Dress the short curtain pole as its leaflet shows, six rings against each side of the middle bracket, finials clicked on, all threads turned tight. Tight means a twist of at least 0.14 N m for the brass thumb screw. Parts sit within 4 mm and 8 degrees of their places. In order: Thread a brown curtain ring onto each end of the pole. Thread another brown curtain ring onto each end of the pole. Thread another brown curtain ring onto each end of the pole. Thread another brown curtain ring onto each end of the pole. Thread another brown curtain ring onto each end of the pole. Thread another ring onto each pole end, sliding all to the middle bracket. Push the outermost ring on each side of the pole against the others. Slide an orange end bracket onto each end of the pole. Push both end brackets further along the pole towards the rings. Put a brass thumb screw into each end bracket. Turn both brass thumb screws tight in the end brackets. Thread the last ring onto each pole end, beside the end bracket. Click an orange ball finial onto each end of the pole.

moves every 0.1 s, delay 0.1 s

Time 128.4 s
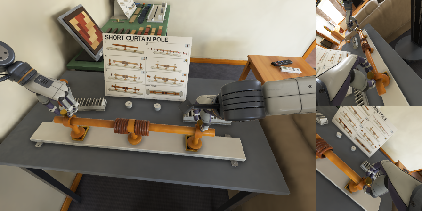C546 R533600330501600499483501599030t515524624i524569625m506570625r490540566l478539559e614530290 L416600341499600500400499496030t515476624i524430626m506430625r490460566l479461559e363556271

R500500500500454501500e520499475 L500500500501454499500
R500500501500459501500 L500499500501459499500
R500500501500462501500 L500500500501462500500
R500499501500463501500 L500500500500462500500
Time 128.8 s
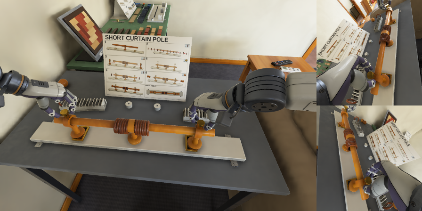C546 R533600330501600500430501571030t515524624i524569625m506570625r490540566l479539559e622530280 L416600341500600500420500439030t515476624i524430626m506430625r490460566l479461559e359552257

R500499501500463501500e504523503 L501500500500463500500
R500499501500463501500e503536508 L501499500501463499500
R500501500500460500500e500547513 L500500500501461500500
R500501500500455500500e493549519 L500500500500456500500
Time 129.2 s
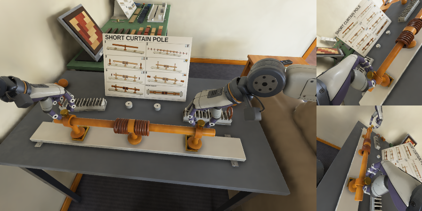C546 R533600330501600500403501524030t515524624i524569625m506570625r490540566l479539559e624541281 L416600341500600500465500406030t515476624i524430626m506430625r490460566l479461559e358551252

R500501500500451500500 L500500501500452500500
R500501501500446500500 L500500501500446500500
R500500501500441500500t500503500i500498500m500498500 L500501501500441500500t500498500i500503500m500502500
R499500501500437500500t500506500i500495500m500495500e459506540 L500501501500436500500t500495500i500506500m500510500e518517563
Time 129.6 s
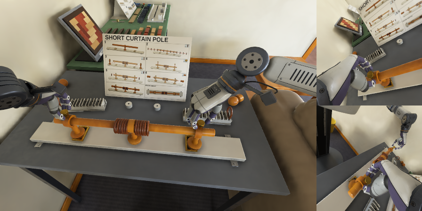C546 R533600330500600500406500466030t515524624i524569625m506569625r490540566l479539559e619551289 L416600341500600500522500402030t515476624i524430626m506430625r490460566l479461559e359553258

R499500501500435500500t501505499i500498500m500498499r500500499 L500500501500434500500m500510500
R500500501500451499500t500505500i500496500m500495500r499500500 L500499501499451501500t499495500i500506500m500505500
R500500500t500504500i500496500m500495500 Lt500499500i500501500
R501500499500511499500m500496500r500500501e507496495 L500500499499511501500t501494499i500502499m500502499r500500499
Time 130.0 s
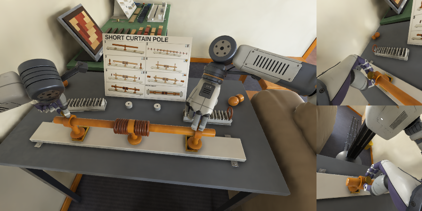C546 R533600330499600500452499412021t515530624i524566625m506565625r490540566l479539559e604554301 L416600341501600501581500442020t514473625i524437626m507438626r490460566l479461559e367559279

R500500499500540499500t500501500i499499500m500500499 L501500498499540501500t503490497i499504498m500504498r500500497l501500497
R501500500500559499500t501506498i499498499m500499499r500500499l500500499 L500500498499558501500t502491497
R501500500500564500500t502511497i499496499m500497499r500500497l500500497e542496462 L500500499500563500500r500500497
R500500500501561500500m500496499l501500497 L500500500500562499500t500491498i499505499m499505498r500500497l501500497
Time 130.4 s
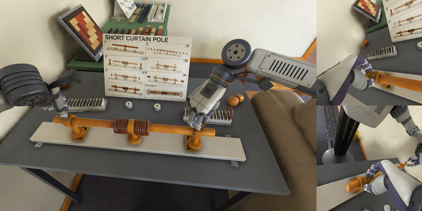C546 R533600330501600500415501447019t514530624i524565625m506564625r490540566l479539559e611553296 L416600341499600499543499410018t516471624i524437625m507438625r490460563l479461557e363556270

R500500499501555500500t502511497i499494498m500495498r500500497e529486466 L500500499501556499500t500490498
R499500500501551501500i499493498m500494498r500500497l501501498e521481472 L500500499501552499500i499506498r500500497
R500500500500548501500l500500498 L500500500501548499500r500499497l500500498
R500499500501545501500t502511497m500495499r500500497l500500498 L500500500500545499500t499492497l500500498
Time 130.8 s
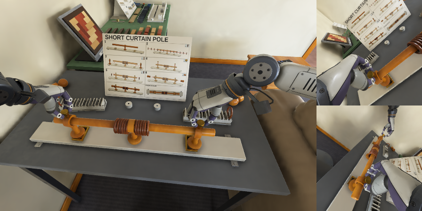C546 R533600330501600500401501517018t515531624i524564625m506562625r490540562l479540556e623548284 L416600341499600500471500404018t516470624i523436625m506438625r490460560l479461554e359551253

R500500500501544500500r500500497l500500498 L500500500500543499500
R499500500500544500500e502498497 L500500500500544499500r500499498l500499499
R499500500500545500500t502512497r500501497l500501498 L500499500500545499500
R499500500500546501500 L500499500500547500500
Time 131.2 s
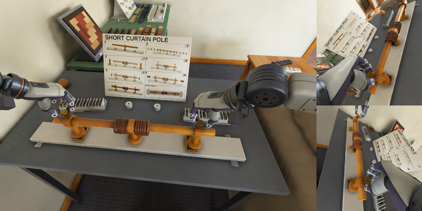C546 R533600330501600499432501573018t514531624i524564625m506562625r490540558l479540553e626545279 L416600341500600500419500441018t516470624i523437625m506438625r490459557l479460552e359552256

R499500500500551500500 L500499500500551500500t499493498i500505499m501504498r499499499l500499499
R499500501500555500500t503512497i499495499r500501499l500501499 L500500500500555500500t499495499i500504499m501503499e511511544
R499500501500560499500 L500500500500559500500r500499499l500499499
R499500501500563499500e450494549 L500499500500562501500
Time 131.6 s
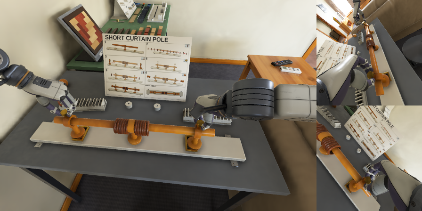C546 R533600330499600499495501600018t514530625i524563625m506562625r490541557l478541551e617544290 L417600341500600501400500507019t515471624i524437625m506437625r490458556l478459551e363556271

R499500501500566499500r499502499e442486548 L500500500499565501500t500494499r500499500
R499500501500567499500m500497499r500501499e437464540 L499500500499567501500i499503500
R500500501500553498500t502506498i500498499m500498499e447459526 L499500500499553500500t500497500i500501500m500502500
R501499501500529498500t501500500i500501500m500501500r500499500e467468511 L499499500500529500500t500500499i500499500m500499500r500501500
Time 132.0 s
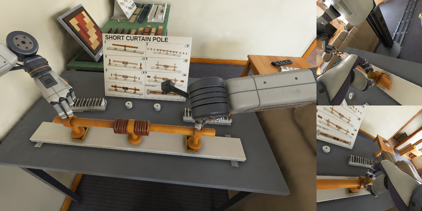C546 R533600330499600500569501573018t514529625i524563625m506562625r490542556l478541551e596534304 L417600341501600500437500578019t515471624i524437625m506437626r490457556l478459551e372560289

Rt501498500i500503500m500503500r500499501 L500500500500509501500t500502500i500498500m500497500
Rt501497500i500505500m500505500 Lt500504500i500496500m500495500
R500501501499501500500t502496500i500505500m500506500r500499502l500499501 L501500500
Ri500504500r500500504l500499503 Lm500498500
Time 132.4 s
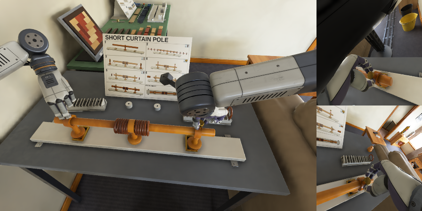C546 R533600330500600500575500566027t514525625i524567625m506566625r490541557l478541551e593531305 L416600341500600500444500583026t515475624i524434625m506433626r490458556l478459551e373560291

Rr500499503 Li500498500m500498500r500500502l500501501
R500500499r500499506l501499506 Lr500500504l500501503
Rt500501499l501499504 Li500498500r500501503
Rr500500504l500500503 Lr500501506l501501506
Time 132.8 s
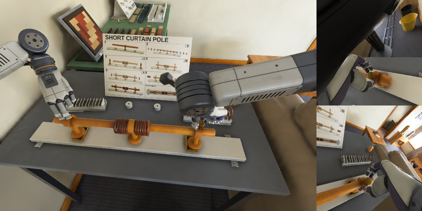C546 R533600330500600500575500566031t515523625i524569625m506569625r490540562l478540556e593531305 L417600341500600500444500583029t515476624i524432625m506431626r490458559l478460553e373560291

R500500500500485500500t500501500l500500502e510495493 L500500500500485500500
R500500500500461500500r500500502 L500501500500461500500r500500504l500500503
R501499500500441500500e548498467 L499500499500441500500r500500502l500500502
R501499498500434500500r500500501 L500499499500434500500r500500502
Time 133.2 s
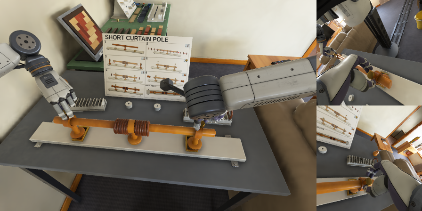C546 R533601330500600499543501590030t515525624i524569625m506569625r490540566l478539559e603530299 L417601341500600500415500553030t515476624i524431625m506431626r490459564l478460558e369559283

R501499499501435500500e554508455 L500498499501435499500
R500500499501439500500 L500499500501439499500
R500499501501444501500e533501462 L500500500501444499500
R500500500500451501500 L500500500501452499500
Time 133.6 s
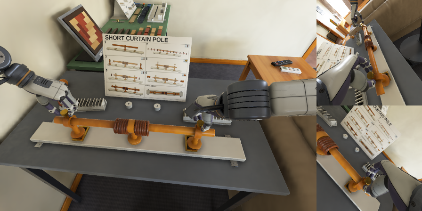C546 R533601330501600499472501596030t515525625i524569625m506569625r490540566l478539559e617532288 L416600341499600500401499484030t515476624i524431625m506431626r490459566l478461559e362556268

R501499501500457501500 L500500500501457499500
R500500500500460501500 L500499500501460499500
R500499502500461501500 L500500500500461500500
R500499501500462501500e504518501 L500500500500462500500
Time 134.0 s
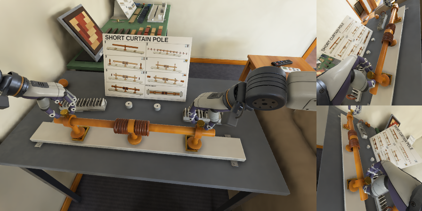C546 R533601330501600500424501565030t515525625i524569625m506569625r490540566l478539559e623532279 L416600341500600500426500433030t515476624i524431625m506431626r490459566l478461559e359552255

R500499501500462501500e503532506 L500500501500462500500
R500501500500460501500e500543511 L501499500501460500500
R500501500500455500500e493548518 L501500500500456500500
R500501500500452500500 L501500500500453500500
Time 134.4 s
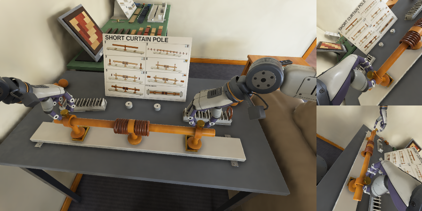C546 R533600330500600500402500520030t515525625i524569625m506569625r490540566l478539559e624542281 L416600341499600500468500405030t515476624i524431625m506431626r490459566l478461559e358551252

R500500501500447500500 L500500501500447500500
R500500501500442500500 L500500502500442500500e509513548
R500500501500437500500t500505500i500490500m500491500 L500500502500437500500t500490500i500505500m500506500
R500501500500434500500 L500500501500434501500
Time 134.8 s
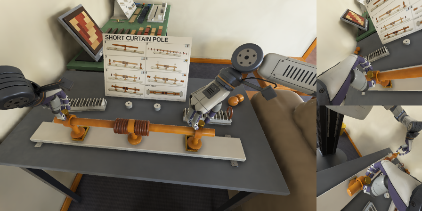C546 R533600330500600500413500451029t515525625i524569625m506569625r490540566l478539559e617553291 L417600341501600500537499407030t515476624i524431625m506431626r490459566l478461559e360554262

R499501501500447500500t500505500i500495500m500495500 L500500500500446501500t500495500i500505500m500506500
R500501501500470499500t500501500 L500500500499469501500t500501500i500505500m500501499
R500500500500504498500t500506498i499498499m500500499e500497500 L500500500499503501500t501496499i499501500m500503499
R501500499500535498500t500509497i499494498m500497498r500500497l501500498 L500501499499535501500t502490497i499502499m500504498r500500498l501500499
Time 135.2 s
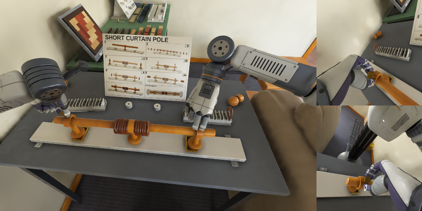C546 R533601330499600500454499411020t515528625i524564626m506562625r490540566l478539559e603555302 L417600341500600500582500443020t514471625i524437626m507436626r490459566l478461559e368560281

R501500499501556499500t501510497i499493498m500496498e540494468 L500501498499556501500t503485496i499503499m500506498r500500497l501500497
R501500500501564500500i499492498m500496499r500500497l501500497 L500500498500564500500
R500499500500562500500t503510498m500496499r500500497 L500500499500562500500t500488497i499505499r500500497
R500499500500557501500r500500497l500500498 L500500500500557499500i499506498r500500497l500500498
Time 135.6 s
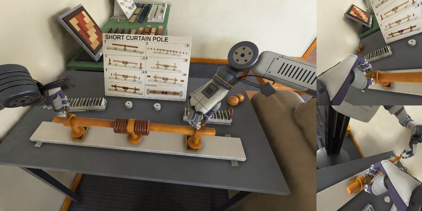C546 R533600330501600500408501462018t513529624i524562625m506561624r490540563l479539557e615553293 L416600341499600499527500404018t516469624i524435626m507436626r490460563l479461556e361555265

R500500500500552501500r500500497l500500498e524482470 L500500501500552499500l500500498e496491477
R500500500501549501500 L500500501501549499500r500500497l500499498
R500499500501547500500t504511497r500500497l500501498 L499500500501547499500
R499499499501545500500 L499500500501545499500i500504499r500499497l500499498
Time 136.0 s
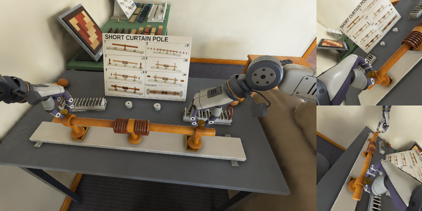C546 R533600330501600500404501529018t513529624i524562625m507561624r491540560l479540554e624548282 L417600341499600500460499408018t516469624i523436625m507437625r490460560l479460554e359551253

R499499500500544501500e500482496 L500500501500544499500
R499500499500544501500t505511497r499501499l500501498 L500500501500544499500
R499500499500543500500 L500500500500544499500t499488497r499499498l500499498
R499500499501547500500 L500500500500547500500
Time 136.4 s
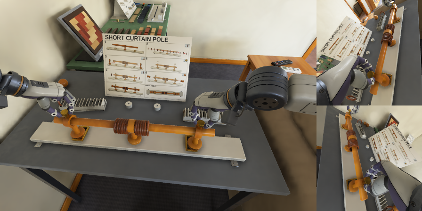C546 R534600330500600499435501576017t514529624i524562625m507561624r490540558l479541552e626543279 L416600341500600500417500445018t516469624i524436625m507436626r490459557l479459552e359552256

R498500500500552499500r500501499l500501499e477494531 L501500500500552500500
R498500500500558500500 L501500500500558500500e514509548
R498500500500562499500 L500500500500562500500
R498500500501566499500r500502499e443493550 L500500500500566501500
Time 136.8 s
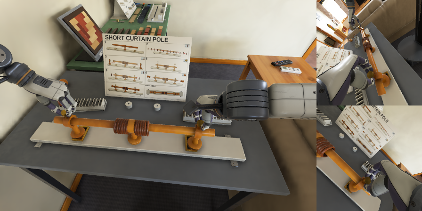C546 R534600330499600499499501600018t514529624i524562625m507561624r490541557l478542551e618541289 L416600341501600501401500511018t514469625i524436625m507436626r490458556l478458551e362556269

R498500500500567499500e436478544 L500501500499567501500
R498499501501558499500t503507498i499497499m500498499r500501500e442462530 L500500500499558501500t500493498i499502499m500504499r500499500
R499499501501536498500t501501500i500499500m500499500r500499501e460465515 L500500499499536501500t500499500i500501500m500501500r500499500
R499499501t501498500i500502500m500502500r500499500 L500500499500515501500t500502500i500498500m500498500r500501500
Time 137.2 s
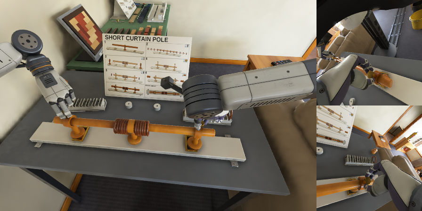C546 R533601330499600500571501571018t513528624i524562625m506561624r490543556l478542551e598534304 L416600341501600500438501579018t515470625i524436625m507436626r490458556l478458551e371559288

R499499501500504499500t501497500i500505500m500504500r500499500e493491501 Lt500503500i500496500m500496500r500501500
Rt502496500i500508500m500507500r500499501l500499501 Lt500506499i500493500m500493499r500501501l500501501
Rt501496500i500506500m500507500r500498503 Li500496500m500495499r500501502
R500500500t501499500m500505501r500499506l500499504 Lm500498499r500501506l501502505
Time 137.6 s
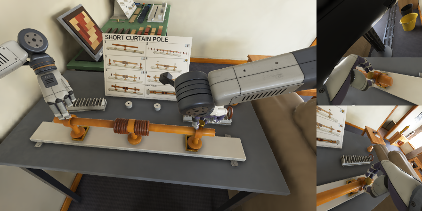C546 R533600330500600500575500566029t514524624i524569625m507567624r490541557l478541552e592528305 L417600341501600500444500583030t514475624i524431625m507430625r490459557l478459552e373559291

Rm500502501l501497504 Lt501501500r500501504l501501504
Rr500500503l501498506 Lt501499500m500501500r500500503l501502504
Rr500500502 Lr500499504l500501504
Rr500500502 Ll500500504
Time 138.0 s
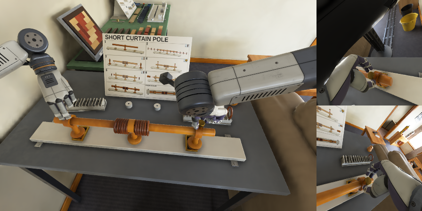C546 R533600330500600500575500566031t515524624i524569625m507570625r490540562l479539557e592528305 L417600341500600500443500583031t515476624i524431625m507430625r490460561l479461556e373559291

R500501500r500500502l500500502 L500501500
R500501500500489500500r500500502 L500501500500489500500r500500502
R500501500500466501500r500500502 L500501500500466500500
R501500500500445501500e546499470 L499500500500446500500r500501501
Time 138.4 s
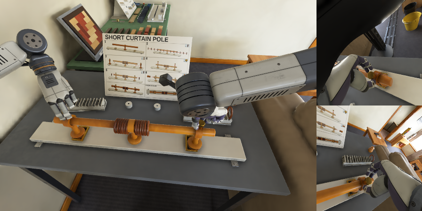C546 R533600330500600500569500572031t515524624i524569625m507569625r490540565l478539559e593528304 L417600341500600500437500577030t515476624i524431625m507431625r490459565l478461559e373559290

R501499498500435500500 L500499499500435500500
R501499498500434500500e556506455 L500498499500435500500
R500500499501438500500 L500499499501438499500
R500500501501442501500e537503460 L500500500501443499500
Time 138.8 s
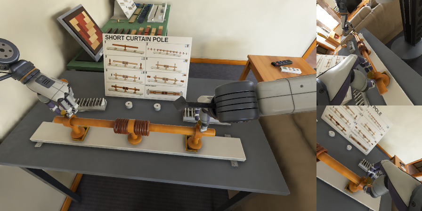C546 R533601330501600499495501600031t515524624i524569625m507569625r490540566l479539560e611530292 L416600341499600500400499507030t515476624i524431625m507431625r490460566l478461560e364557275

R500500500501449501500 L500500500501450499500
R500499500500456501500 L500500500501456499500
R500499500500461501500 L500500500501460499500
R500499502500462501500 L501500500501462500500
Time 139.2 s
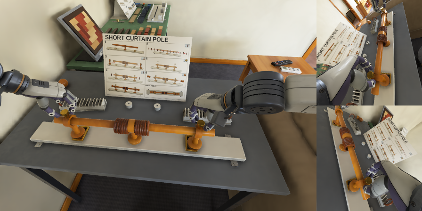C546 R533601330501600500436501577031t515524624i524569625m507569625r490540566l479539560e622530281 L416600341499600500416500446030t515476624i524431625m507431625r490460566l478461560e359553259

R500499502500463501500 L501500500500463500500
R500500501500463501500e505528504 L500499500500463500500
R500500500500462501500e504541508 L500500500500463499500
R501501500500458500500e497549515 L500500500500459500500
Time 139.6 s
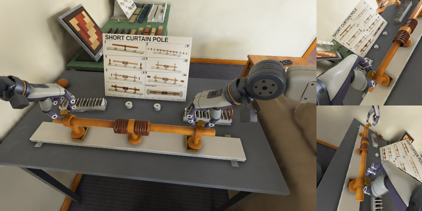C546 R533600330500600500407501537031t515524624i524569625m507569625r490540566l479539560e624535280 L416600341499600500452500412030t515476624i524431625m507431625r490460566l478461560e359551252

R501501501500454500500e490545521 L501500500500454500500
R500501501500450500500 L500500501500449500500
R500500501500444500500 L500500501500444500500
R499501500500439500500t500507500i500493500m500495500e464507538 L500502501500439500500t500494500i500506500m500506500
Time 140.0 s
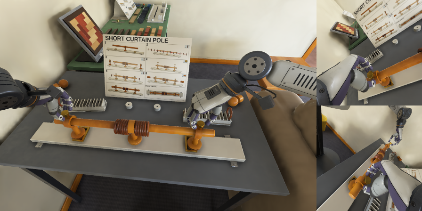C546 R533601330500600500403500478031t515524624i524569625m507569625r490540566l479539560e620552287 L416601341500600500511500401030t515476624i524431625m507431625r490460566l478461560e359552256

R499500500500435500500t500510500i500490500 L500500501500435501500t500498500i499500500m500501500e521520567
R499500501500440500500t500507500i500495500m500495500 L500500501500439501500t500494499i499503499m499503499r500500498l501500499
R500499501500461499500t500498500i500497500m500494500 L500498501499461502500t500497500i500504500m500505500r500500501l501500500
R500500500500489499500t500501499m500499499 L501500499499489501500t500500501i500503500m500504500r500500501
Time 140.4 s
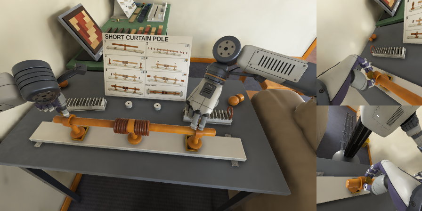C546 R533600330499600500452499412020t515529625i524564626m507564626r490540566l479539560e604553302 L417600341500600501581500441022t515471624i523435625m506435625r490460565l479461559e367558280

R501500500501524499500t500506499i499495499m500498499r500500499l500500499e517497487 L500500499499523501500t500502501i500503501m500503501r500500501
R501500499501549499500t501511497i499494498r500500497l501500497 L500500499499548500500t500502500i500504500m500498500
R501500500500562499500m500497499e543495463 L500500498499562501500
R500500499500564500500t502511497i498493498m499496498r500500497l501501497 L500500498500565500500t500494498i500501499m500502499
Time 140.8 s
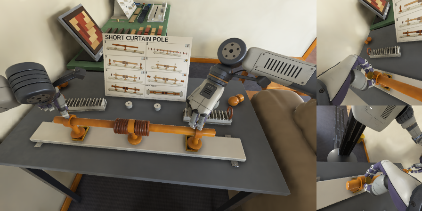C546 R533601330500600500423501436018t514530624i525563626m507564625r490540564l479539558e609553298 L417601341500600499554499416022t515474625i524438626m506436625r490460566l479461559e364557274

R500499500500559500500t503511497m499495498r500500497l501501497 L500500499501560500500t501489498i499502499m500505499r500500497l500500498
R500499500501555501500r500500497e526479467 L500500500501555499500t501486497i499505498m500507498
R500499501501550501500i499492498r500500497l500500498e518463473 L500499500501550499500i499506498r500500497l500500497
R500499501501546501500i499493498m500497499r500500497l500500498e509457480 L500499501500546499500t500490497i499507498r500500497
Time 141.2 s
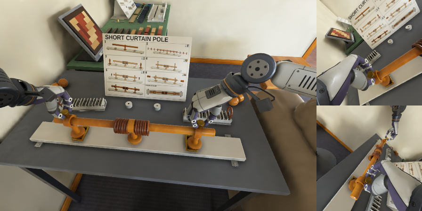C546 R533600330501600500401501515018t515530624i524563626m506563625r491540560l479540554e623545283 L416600341499600500473499404018t516470624i524436625m507437625r490460564l479461557e358551253

R500499500500542501500t502509498m500498499l500500498 L500499501500542499500r500500497l501500498
R500500500500540501500t501508498i499494498r499501498l500501498e502476491 L500500500500540499500r500500497l501499498
R500500500500540500500 L500499500500540499500r500500497l501499498
R500500500500539500500t502509498e493485504 L500499500500540499500
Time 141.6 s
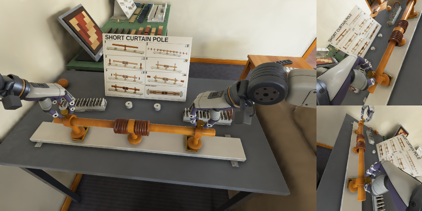C546 R533601330500600499423501564018t514530624i525563626m506563625r490540557l479541552e624535279 L416601341499600500427500431018t516469624i524436625m507437625r490460560l479460555e359552254

R500499500500540500500t502511497i498493498r500501499l500501499 L500499500500540500500t500492498i499506498r500499497l500500498
R500499501500543500500t503512497m500497499 L500499500500543500500t499494499i499505499m499504499l500500498
R500499501500549500500i498492498r500502499 L500499500500549500500
R499500501501555500500e465491537 L500500500500555500500r499499499l500499499
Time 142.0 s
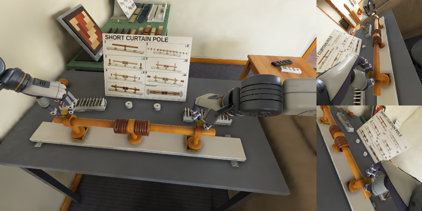C546 R533601330500600499461501592018t514530624i524563626m506563625r490541557l478542551e622533282 L416600341500600500404500473018t515470624i523436626m506437625r490459558l479460552e360554261

R499500501501561499500 L500500500500560500500m500504498e519510551
R499499501500565499500 L500500500500564500500
R500499501500567500500e442495542 L499500500500566500500r500498499
R501500501500560499500t503508498i499496498m500498499 L500500500500560500500t500495499i500503499m500502499r500499500
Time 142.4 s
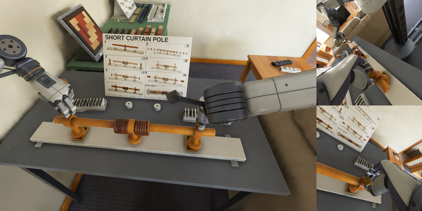C546 R533601330499600500548501588017t511530624i524561626m506563625r490542556l478542551e601530300 L417601341501600501419500559018t516470624i523437626m506438625r490458557l478459552e369559284

R501500500500539499500t503502500i499500500m500499500e465496519 L500499500499539501500t499499500i500501500m500500501r500501500
R500500500499517499500t504498500i500503500m500502500 Lt497501500i500498500m500498501r500501500
Rt505496500i500505500m500504500 L500500499500503501500t498503500i500496500m500496500
Rt503496500i500508500m500506500r500500501l500500501 Lt498505500i500494500m500493500r500500501l500500501
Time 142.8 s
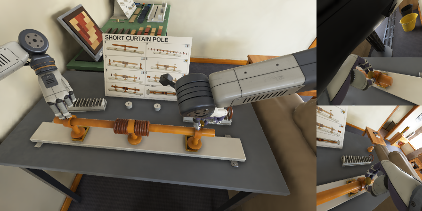C546 R533601330500600501575500566021t511528624i524563625m506564625r490542556l478542551e593529305 L416600341501600500444500583021t516472625i523435626m506436626r490459557l478459552e373560291

Rt503496500r500499502l500500503 Lt499505500i500496500r500500503l500500503
Rt502498500i500503500r500498506l500499503 Lt500502500r500501503l500501503
Rr500499504l501498506 Lm501499500r500501507l500501503
R500500500500493500500l500499503e505495496 L500500500500493500500r500501505l501503504
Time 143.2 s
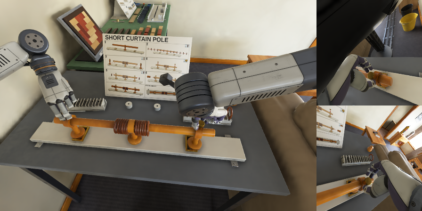C546 R533601330500600500575500566030t515524624i524569625m506569625r490541561l478540555e592529305 L417601341501600500444500583031t515476625i523431626m506430626r490460561l478460555e373560291

R500500500500471500500r500500502l500500503 L499500500500471500500r500500504l501502503
R500500500500449500500r500500502l500500502e542496473 L499500500500449500500r500500502l501501503e479494463
R500499499500436500500 L500499499500436500500r500500502
R501499498500434500500r500500502e557508456 L501499499500434500500
